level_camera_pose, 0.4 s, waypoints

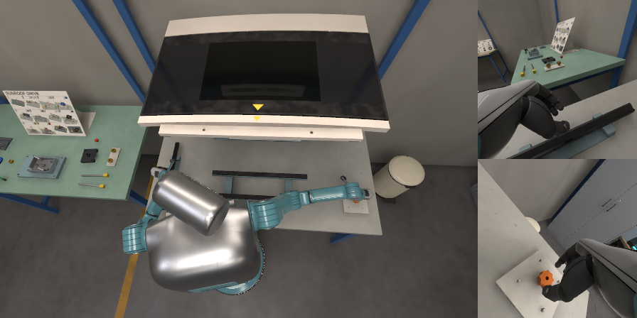R 531 1268 362, 0 100 0, 100 0 10, 28, tips 15 17 124, 15 77 125, 6 44 74. L -522 1206 537, 3 85 53, 100 1 -7, 23, tips 15 -28 124, 22 -66 125, 4 -65 126. Base. Camera 1336, -7 90 43, 100 8 0
R633817341500600500600500510028t500500500i500500500m500500500 L369801384503585553600501493023t500500500i500500500m500500500 B500500500

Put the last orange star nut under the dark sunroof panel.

R633825340499600500600501509029m500499499 Lt500499500
